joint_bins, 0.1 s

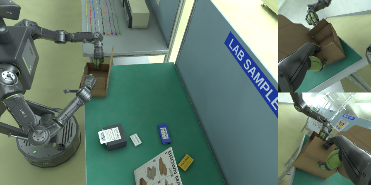R joints 50 51 -58 112 106 -42 -44, 417 -53 116, 9 47 -88, 14 87 47, 52, tips 15 14 125, 24 83 125, 7 80 125, -10 40 66, -21 39 60. L joints 31 39 -22 84 101 -85 -74, 458 196 34, 2 -35 -94, 1 94 -35, 2, tips 13 -50 120, 23 -67 124, 7 -69 126, -10 -43 55, -22 -41 51. Torso joints 379. Base. Camera 531 -945 1117, 15 62 -77, 99 -12 10

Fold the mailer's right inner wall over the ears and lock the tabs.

127 129 129 128 129 128 126 173 128 127 128 128 130 128 128 129 128 128 128 128 128 128 128 128 128 128 128 128 128 128 0 128 128 128 128 128 128 128 128 128 128 128 128 128 128 128 128 128 128 128
